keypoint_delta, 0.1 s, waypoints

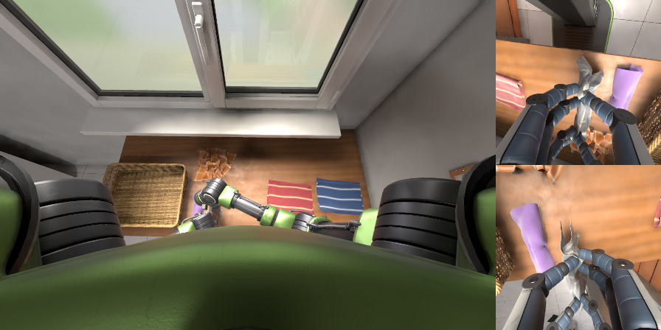R -163 897 146, 12 99 -5, 99 -12 0, 0, tips 0 -8 144, 12 8 145, -12 5 147. L -164 895 50, 23 97 7, -97 23 0, 0, tips 0 12 145, 12 -7 146, -12 -2 147. Base. Head 0 69. Camera 1054, 0 93 36, 100 0 0

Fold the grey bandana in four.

R500500500t500518490i500488494m500482491 L499500500502499499502499499t500478489i500515493m500518491 B500500500 E497499
